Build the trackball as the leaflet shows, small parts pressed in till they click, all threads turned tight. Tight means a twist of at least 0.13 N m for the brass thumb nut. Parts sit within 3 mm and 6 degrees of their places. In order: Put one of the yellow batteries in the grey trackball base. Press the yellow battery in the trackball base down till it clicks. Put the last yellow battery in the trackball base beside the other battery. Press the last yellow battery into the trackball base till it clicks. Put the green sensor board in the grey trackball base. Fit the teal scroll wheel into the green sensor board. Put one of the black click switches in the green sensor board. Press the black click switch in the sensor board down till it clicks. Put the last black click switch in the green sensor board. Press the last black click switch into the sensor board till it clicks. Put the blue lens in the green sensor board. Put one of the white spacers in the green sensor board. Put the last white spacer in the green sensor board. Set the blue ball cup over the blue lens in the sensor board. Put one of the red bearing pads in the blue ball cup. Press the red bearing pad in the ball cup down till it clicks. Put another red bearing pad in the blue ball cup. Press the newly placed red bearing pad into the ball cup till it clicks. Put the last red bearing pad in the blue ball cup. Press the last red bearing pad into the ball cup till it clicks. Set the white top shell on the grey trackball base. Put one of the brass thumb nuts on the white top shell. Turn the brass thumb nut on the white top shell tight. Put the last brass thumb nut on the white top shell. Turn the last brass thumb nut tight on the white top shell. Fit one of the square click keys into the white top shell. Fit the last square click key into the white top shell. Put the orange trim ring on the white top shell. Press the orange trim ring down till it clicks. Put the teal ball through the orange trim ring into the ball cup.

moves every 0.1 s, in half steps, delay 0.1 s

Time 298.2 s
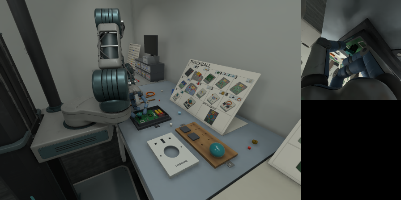C526 R482594402530571436590501543038t500472657i486500630m500529657r523500597e459490405

hold
Rt500502500m500496499
Rt500503499m500494498
Rt500505499m500492497
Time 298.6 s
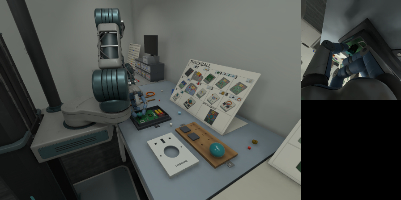C526 R482594402530571436590501543025t500479658i486500630m500522658r523500597e459490405

Rt500505499m500490497
Rt500506498m500489496
Rt500507497m500488495
hold
hold
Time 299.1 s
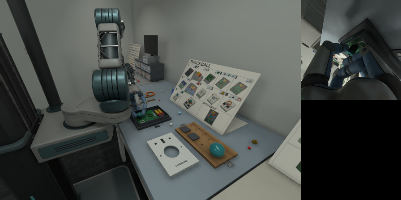C526 R482594402530571436590501543023t500479658i486500630m500521658r523500597e459490405

R501486498
R501474498505500503500
R502478496525502513500
R504488493542502522500
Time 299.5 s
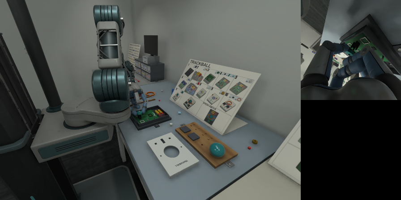C526 R482591402529574439590501544023t500480658i486500630m500521658r523500597e459487402

R506492489552504530500
R505494491556504532500
R506496492557506533500
R506498492557506533500
